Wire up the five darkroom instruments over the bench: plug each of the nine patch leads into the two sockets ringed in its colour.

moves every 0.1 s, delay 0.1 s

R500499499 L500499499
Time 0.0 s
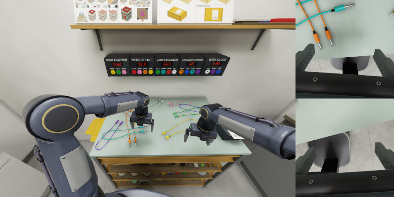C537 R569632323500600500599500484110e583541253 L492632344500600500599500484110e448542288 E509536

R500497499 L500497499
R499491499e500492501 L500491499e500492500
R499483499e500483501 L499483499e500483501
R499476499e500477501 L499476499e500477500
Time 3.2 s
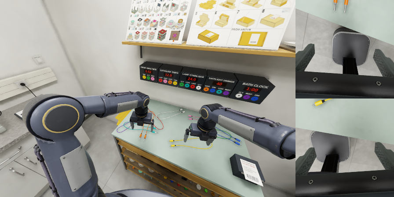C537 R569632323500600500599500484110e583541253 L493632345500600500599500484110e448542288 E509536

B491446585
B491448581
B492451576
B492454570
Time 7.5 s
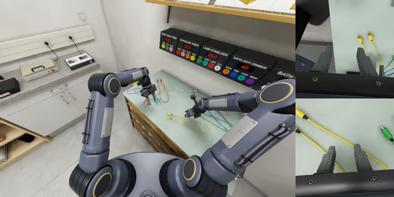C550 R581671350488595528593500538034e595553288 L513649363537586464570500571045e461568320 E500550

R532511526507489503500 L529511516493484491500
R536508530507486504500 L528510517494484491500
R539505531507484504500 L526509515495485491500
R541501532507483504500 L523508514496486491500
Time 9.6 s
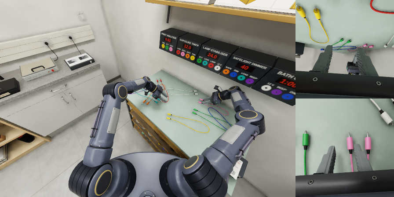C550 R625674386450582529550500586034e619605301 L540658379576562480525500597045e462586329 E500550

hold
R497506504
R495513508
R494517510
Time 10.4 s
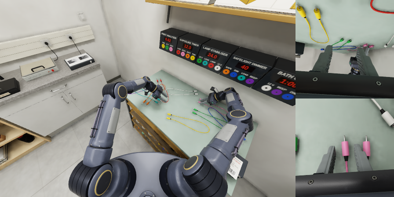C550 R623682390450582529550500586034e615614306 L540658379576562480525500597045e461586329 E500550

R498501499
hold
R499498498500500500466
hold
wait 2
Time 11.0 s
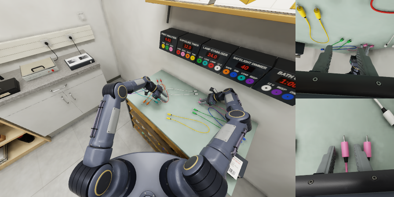C550 R623683390450582529550500586034e615614306 L540658379576562480525500597045e461586329 E500550

hold
hold
hold
hold
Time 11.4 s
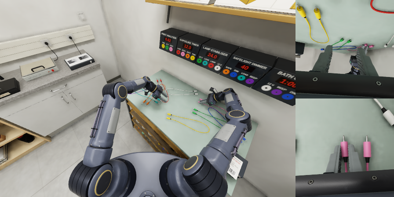C550 R623683390450582529550500586012e615614306 L540658379576562480525500597045e461586329 E500550

R498497498
R495487495500501500500
R492477489500502500500
R486476480500503499500
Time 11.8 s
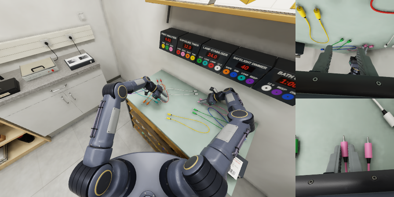C550 R621679388451582530552500586012e618607302 L540658379576562480525500597045e461586329 E500550

R478482472500504500500
R474481469500506500500
R472474468500508500500
R473464472500509500500
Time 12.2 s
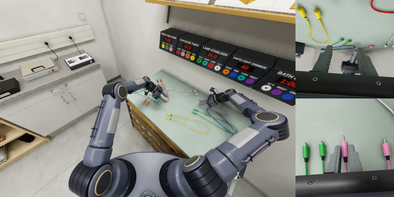C550 R612670377455582534559499581012e622588287 L540658379576562480525500597045e461586329 E500550

R477456481500510501500e493457472
R482450489500510501500
R486448494500510501500
R488446498500510500500
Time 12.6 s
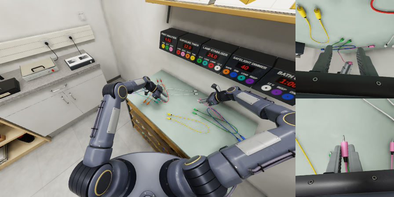C550 R605651371460582541571500571012e618569277 L540658379576562480525500597045e462586329 E500550

R490445501500511500500
R492444502500511500500
R494445503500511501500
R496445505500511500500
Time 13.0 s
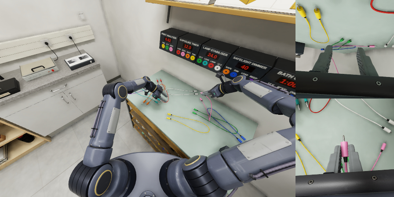C550 R602628372467582547581500558012e608555271 L540658379576562480525500597045e462586329 E500550

R497445507500511500500
R494446507500511500500
R489447507500512500500
R482450505500513500500
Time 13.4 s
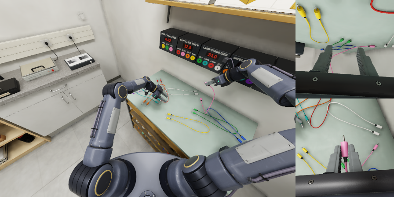C550 R599606376475582551590500544012e599547269 L540658379576562480525500597045e462586329 E500550

R475456503500513500500 L499499499
R469462502500512500500
R464468501500512500500
R462471499500512500500
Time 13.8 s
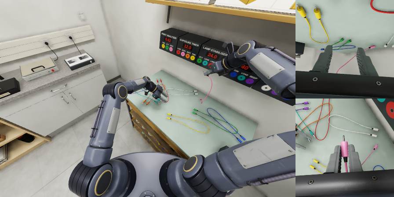C550 R588590377484582555596500527012e591542266 L540658379576562480525500597045e462586329 E500550

R461469498501511500500
R465468498501510500500
R475472498500508500500
R481473499500506500500
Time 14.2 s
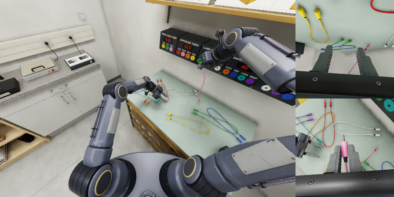C550 R574578377493582557599500513012e587539265 L540658379576562480525500597045e462586329 E500550

R485473499500505500500
R487472498500505500500
R488471498500504500500
R490471498500503500500
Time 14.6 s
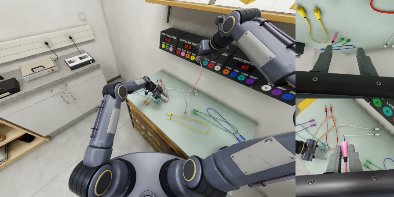C550 R569567376496582557600500506012e585539268 L540658379576562480525500597045e462586329 E500550

R491470498500504500500
R492472498500504500500
R492477498500503500500
R494483499
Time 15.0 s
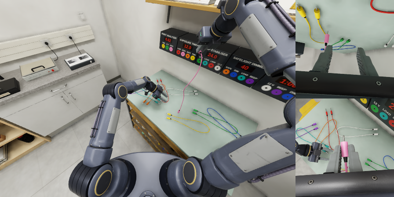C550 R566556376499582557600500501012e583539273 L540658379576562480525500597045e462586329 E500550

hold
hold
R499499498
hold
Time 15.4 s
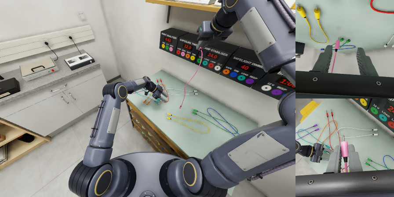C550 R565554376499582557600500501012e583539274 L540658379576562480525500597045e462586329 E500550

hold
hold
hold
hold
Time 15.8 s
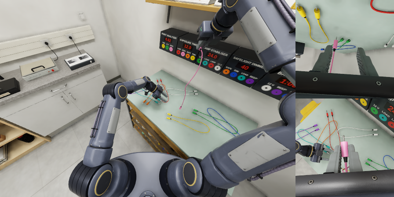C550 R565554376499582557600500501012e583539274 L540658379576562480525500597045e462586329 E500550

hold
hold
hold
hold
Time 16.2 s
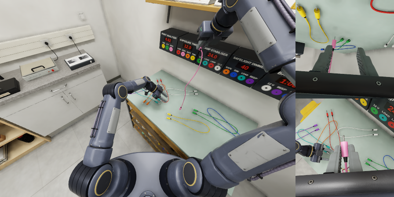C550 R565554376499582557600500501012e583539274 L540658379576562480525500597045e462586329 E500550

hold
hold
hold
hold
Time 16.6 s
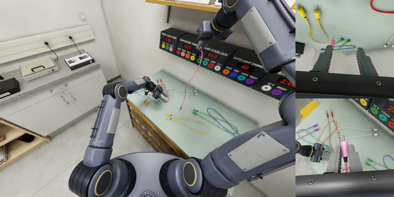C550 R565554376499582557600500501012e583539274 L540658379576562480525500597045e462586329 E500550

hold
hold
hold
hold
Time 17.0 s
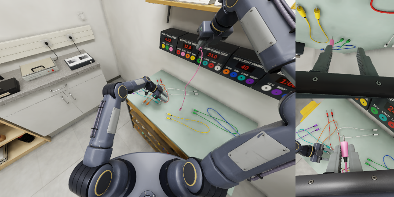C550 R565554376499582557600500501012e583539274 L540658379576562480525500597045e462586329 E500550

hold
hold
hold
hold
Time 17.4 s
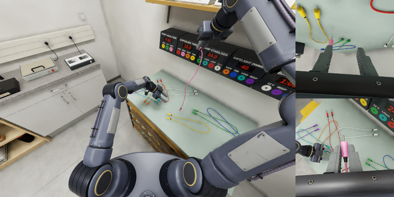C550 R565554376499582557600500501012e583539274 L540658379576562480525500597045e462586329 E500550

hold
hold
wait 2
R499500499500501500500 L506504492
R499502500 L514508484500500499500
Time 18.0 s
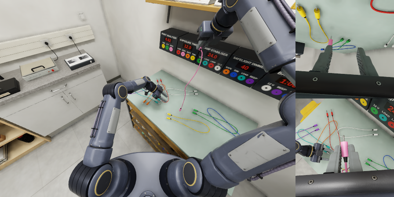C550 R565554376499582557600500501012e583539274 L540658379576562480525500597045e462586329 E500550

R499504500 L521512478
R499507500501500499500e504502501 L522513477
R499511500e505501498 L517509482
R500515499 L508504491
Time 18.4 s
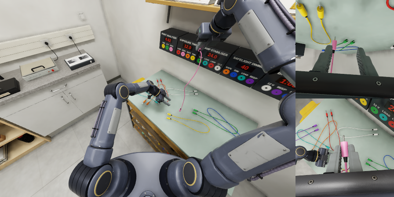C550 R565556377500582558600499500012e584540273 L549663371576561480525500597045e465585328 E500550

R499515499 L502501496
R498512499 L501501497
R499506499
hold
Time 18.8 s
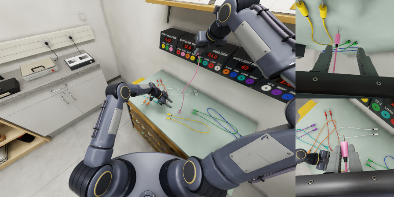C550 R565562377500582558600499500012e584539271 L551665369576561480525500597045e466586328 E500550

hold
hold
hold
hold
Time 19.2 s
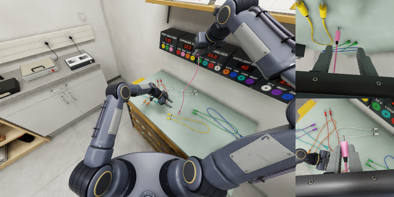C550 R565563377500582558600499500012e584539271 L551665369576561480525500597045e466586328 E500550

hold
L505505494501500500500
L512512489502500501500
L519519485502500502500
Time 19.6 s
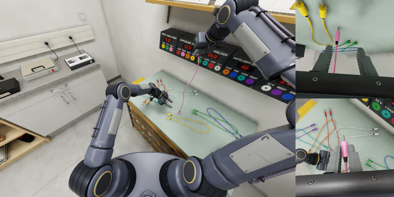C550 R565562377500582558600499500012e585539271 L552666368576562481525500597045e467586328 E500550

L521521484502500502500
L520520484
L518515487501500501500
L516511491
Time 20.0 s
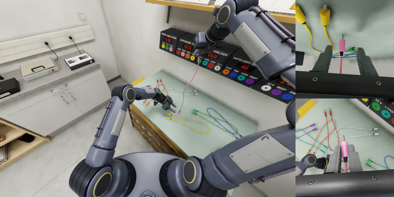C550 R565563377500582558600499500012e584539271 L561675362575564482525498597045e474590328 E500550

L514508494
L511506495
L509503496
L505501497
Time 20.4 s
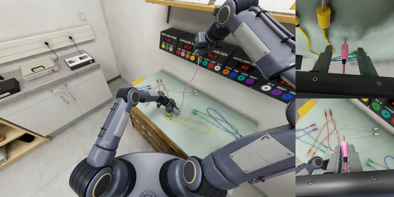C550 R565563377500582558600499500012e584539271 L566678360574564482525498597045e478593327 E500550

hold
hold
L499499499500500500460
L499499499501500500460
L499499499501500500460
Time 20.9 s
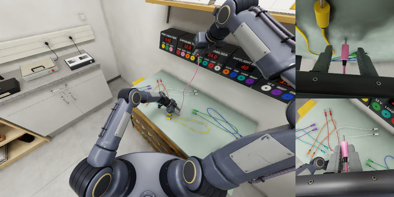C550 R565563377500582558600499500012e584539271 L568679360574565482525498597042e478593327 E500550

L499499499500500500465
hold
L499499499
R492502497500500501500 L499492503
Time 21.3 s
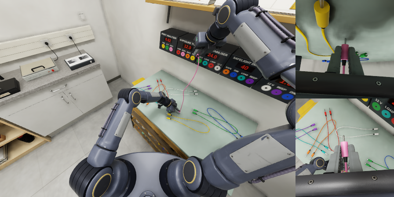C550 R565563377500582558600499500012e584539271 L567679360574565482525498597012e478593327 E500550

R481506494500500503500 L498480510
R475510492500500505500 L489470515502503502500
R477514491500500505500 L473466516504507507500
R483515492500500504500 L460466517507510510500
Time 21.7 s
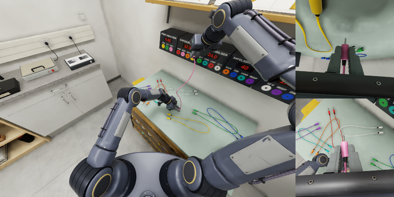C550 R558566375496582558600504500012e584539269 L564670364572567481528497596012e477587326 E500550

R487514492500500503500 L455469515508511511500
R490514493500500503500 L452471514508512511500
R492513493 L451472513509512512500
R493513493499500502500 L450472513510512512500
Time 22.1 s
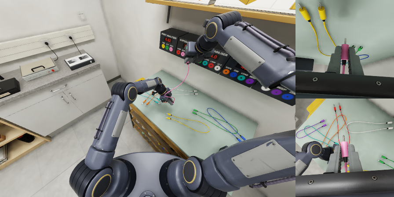C550 R554572373493581558600509500012e584538265 L546658371558579479543492590012e473577323 E500550

R492513493499500503500 L450472511511512511500
R491513492500500503500 L450473509511512510500
R488512491500500502500 L449472507511512510500
R484512489500500503500 L449471504512511510500
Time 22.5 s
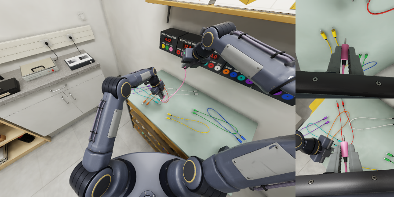C550 R551578370490581557599512500012e583537262 L525646376541590484560487579012e467566317 E500550

R479511489500499504500 L450471500513511509500
R475511487500499504500 L450471496514512508500
R472511486500500504500 L452471492513511507500
R468511485500500504500 L453470489514511507500
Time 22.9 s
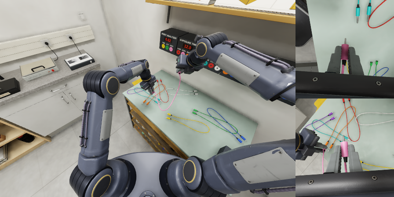C550 R542583365485581557598518500012e583537260 L505634376528596496574481565012e458552307 E500550

R465510484500500505500 L453470486514510506500
R462509482500500506500 L455471483514510505500
R460509482500500506500 L456471480513510505500
R457509481500499506500 L458472477513509504500
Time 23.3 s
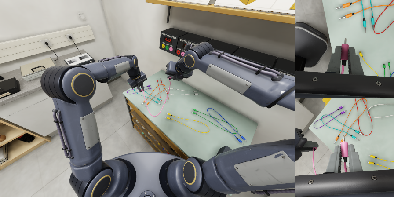C550 R527588359480580557597525500012e582536260 L486622370521597513584476549012e446540290 E500550

R455509481499499506500 L459472475514509503500
R454508481500500506500 L460472474514509502500
R452508481500500506500 L460471473514509502500
R452508483500499507500 L461472475514509501500
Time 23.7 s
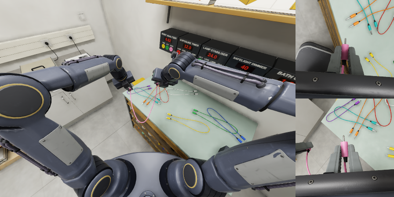C550 R509592352473578557594533500012e580536265 L469611360520593529590471532012e432534268 E500550

R451509485499499508500e492503526 L460471476515509500500
R456507493500500508500e490504529 L465472483516509499500
R463506505500500509500 L474475493517509499500
R476503518500500508500 L488482505514508498500
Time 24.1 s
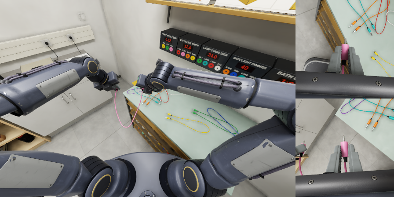C550 R490595348464575556590543500012e576538277 L454599352525585547593466512012e421536248 E500550

R492501528500500507500 L503491517510506498500
R502499527500500505500 L509496518507504499500
R504499514 L507499510
hold
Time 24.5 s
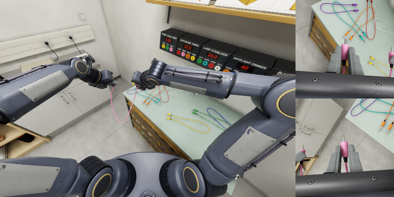C550 R486596358458572555586550500012e576540283 L454596357530577556593463500012e422535249 E500550

hold
hold
R501500500
hold
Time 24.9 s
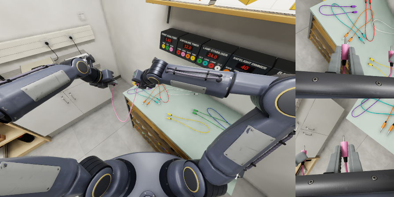C550 R486596357458572556586550500012e576540283 L454596358531577556593463500012e422535249 E500550

R502500500 L503499499
R503500500 L503499499
hold
hold
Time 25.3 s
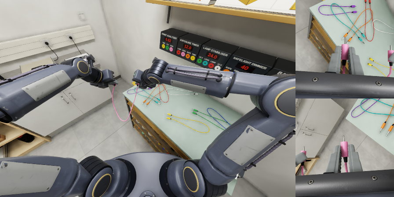C550 R487596358458572556586550500012e576540283 L455596358531577556593463500012e422535249 E500550

R500499498
hold
hold
B502504494
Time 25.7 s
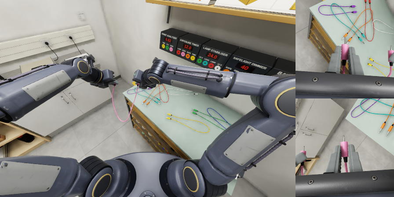C550 R487596358458572556586550500012e576540283 L455596358531577556593463500012e422535249 E500550

B506510485
L500500500 B510518473
B515525462
B519532451
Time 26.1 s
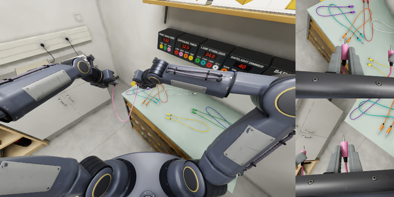C550 R486596358458572556586550500012e575540283 L455596358530577556593463500012e420535252 E500550

B523538442
B526542434
B529545429
B532549422
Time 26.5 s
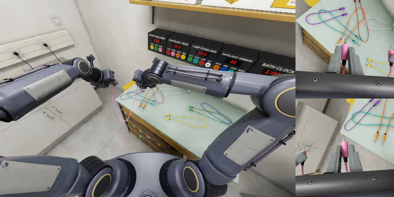C550 R487596358458572556586550500012e574540283 L455596358531577556593463500012e420535254 E500550

B533551420
B533552418
B534552418
B533551419
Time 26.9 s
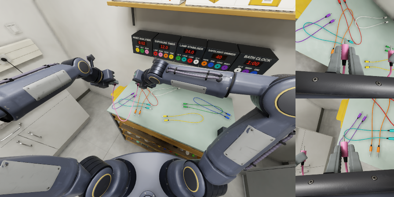C550 R487596358458572556586550500012e575540283 L455596358531577556593463500012e420535254 E500550

B532549422
B529546427
B527542434
B523537443
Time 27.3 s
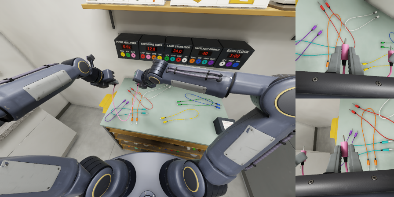C550 R487596358458572556586550500012e575540283 L455596358531577556593463500012e421535252 E500550

B519532451
B515525461
B511518472
B506511484
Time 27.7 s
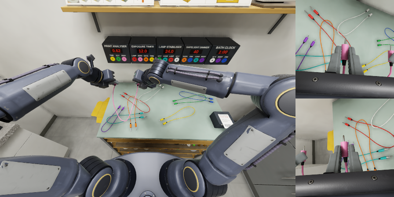C550 R487596358458572556586550500012e576540283 L455596358531577556593463500012e422535250 E500550

hold
hold
hold
hold
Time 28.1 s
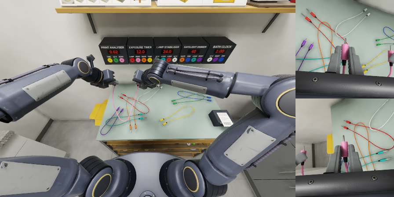C550 R487596358458572556586550500012e576540283 L455596358531577556593463500012e422535249 E500550

hold
hold
hold
hold
